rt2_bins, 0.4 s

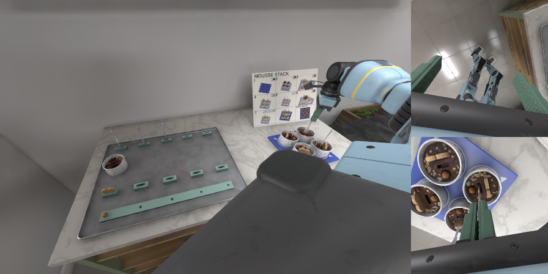R 261 -806 147, 0 0 -100, 37 -93 0, 2. L 303 332 335, -1 0 -100, 49 -87 -1, 110. Base. Head -39 42. Camera 149 -53 537, 57 -47 -67, -64 -77 0

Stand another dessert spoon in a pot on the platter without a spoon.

0 128 128 120 127 129 128 255 128 128 128 128 128 128 0 128 128 128 128 128
